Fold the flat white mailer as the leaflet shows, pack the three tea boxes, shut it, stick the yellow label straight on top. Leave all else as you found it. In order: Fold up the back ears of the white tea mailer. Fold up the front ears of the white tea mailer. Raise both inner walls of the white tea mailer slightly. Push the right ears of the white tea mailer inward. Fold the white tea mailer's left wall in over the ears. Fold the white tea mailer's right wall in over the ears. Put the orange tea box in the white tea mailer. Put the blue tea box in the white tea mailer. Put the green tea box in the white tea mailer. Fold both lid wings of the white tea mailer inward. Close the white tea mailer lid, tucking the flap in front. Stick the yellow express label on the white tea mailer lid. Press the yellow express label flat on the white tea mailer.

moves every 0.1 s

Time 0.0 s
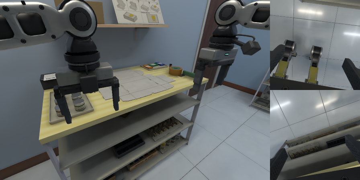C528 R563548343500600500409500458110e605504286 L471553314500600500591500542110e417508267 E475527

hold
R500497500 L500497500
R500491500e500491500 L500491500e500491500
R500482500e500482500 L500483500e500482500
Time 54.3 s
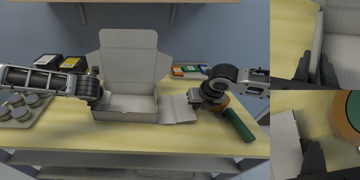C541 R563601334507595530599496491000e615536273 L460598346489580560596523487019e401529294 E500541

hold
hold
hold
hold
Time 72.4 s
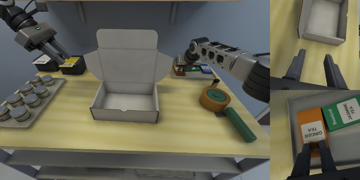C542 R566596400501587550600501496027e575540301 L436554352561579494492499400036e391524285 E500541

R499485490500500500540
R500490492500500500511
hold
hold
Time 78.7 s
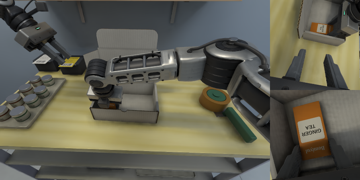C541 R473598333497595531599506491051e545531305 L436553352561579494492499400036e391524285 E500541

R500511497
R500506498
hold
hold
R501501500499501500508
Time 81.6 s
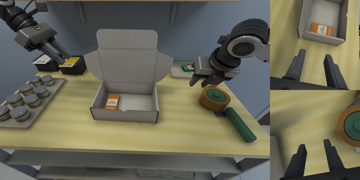C541 R560573340500590544599505489034e616526270 L436554352561579494492499400036e391524285 E500541

R540503545511502497500
R536502549511502498491
R535502551511502498500
R534502552512502497500
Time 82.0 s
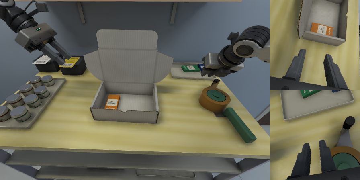C541 R577575360504582557599503487018e617528270 L436554352561579494492499400036e391524285 E500541

R534502551512502498500
R534504551512502498500
R533510550512502498500e487507517
R532517548512502498500
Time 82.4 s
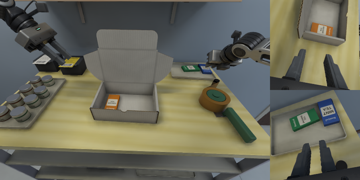C541 R593577382509571570599502485018e612532276 L436554352561579494492499400036e391524285 E500541

R532525545512502498500
R530531541511502498500
R523529533508501498500
R515523525505501499500
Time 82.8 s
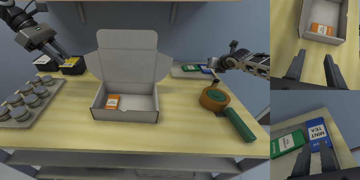C542 R606589399513560579599501483018e604540285 L436554352561579494492499400036e391524285 E500541

R507513515
hold
hold
hold
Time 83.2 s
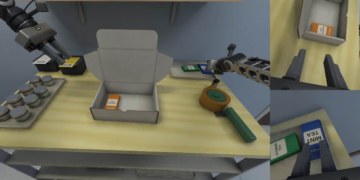C541 R608592403514558580598501482018e599543288 L436554352561579494492499400036e391524285 E500541

R499500501
hold
R500503502499500501500
R499508506497501501500
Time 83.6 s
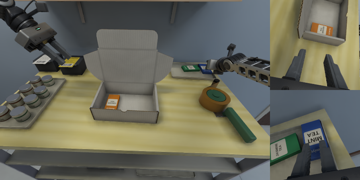C541 R608593403513558580598502482018e598543289 L436554352561579494492499400036e391524285 E500541

R499511507496501501500
R499510504
R500507500
R500503500
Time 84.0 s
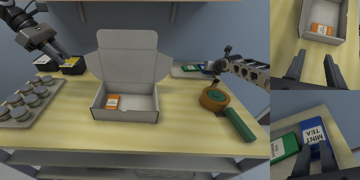C541 R608597405513561578598502482018e593546292 L436554352561579494492499400036e391524285 E500541

hold
hold
hold
R496501497498500500500
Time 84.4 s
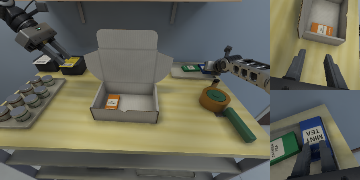C541 R608597405514561578598502481018e593546292 L436554352561579494492499400036e391524285 E500541

R493501493497500501500
R492501492496500501500
R492501492496500501500
R492501492496500501500
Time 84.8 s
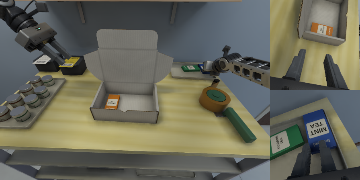C541 R604597401513566574598502481018e596544291 L436554352561579494492499400036e391524285 E500541

R493501493496500500500
R496500496
R498499499
R500497500
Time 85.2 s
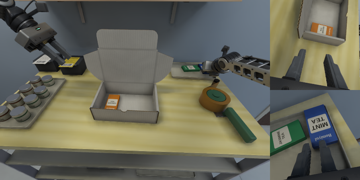C541 R603597400513568572598501481018e597542290 L436554352561579494492499400036e391524285 E500541

R499493500499499501540
R499491496498496501540
R500492494497493500528
R501495496498495500500
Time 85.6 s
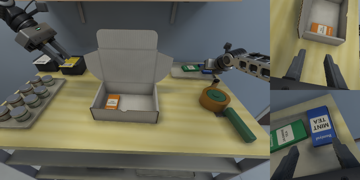C541 R603594398508570571599501488064e599541289 L436554352561579494492499400036e391524285 E500541

R499498499
hold
hold
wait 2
R505501505502502500477
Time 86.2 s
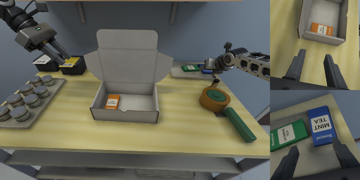C541 R603593398508570571599502488064e600541288 L436554352561579494492499400036e391524285 E500541

R510502510504503499460
R511502512505504499460
R510502511505504499488
R508506510503503499500
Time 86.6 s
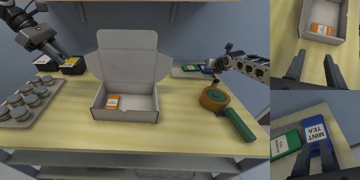C541 R607594403513565575598501482018e596543291 L436554352561579494492499400036e391524285 E500541

R506509508
R503509504
R501506501
hold
